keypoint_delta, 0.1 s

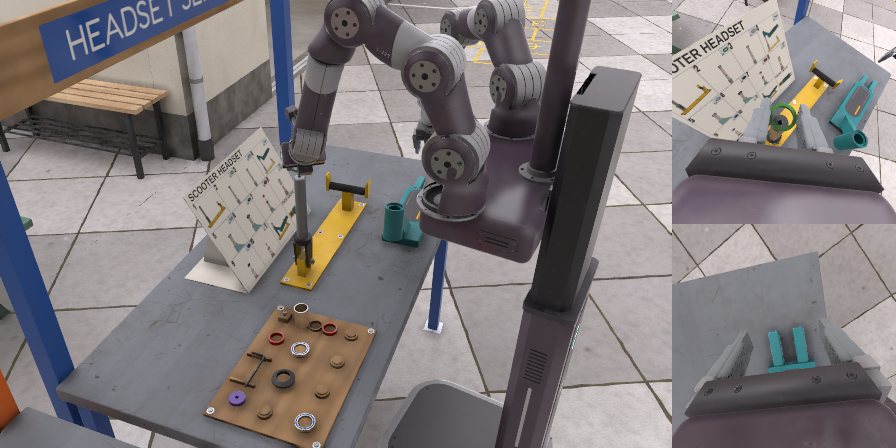R 303 888 1751, 16 90 41, 93 0 -36, 94. L -96 680 1284, -15 64 75, 98 0 20, 38. Base. Camera 1008, -1 55 83, 100 1 0

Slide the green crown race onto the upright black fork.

R500500500 L500506497490500499509500502 B500500500
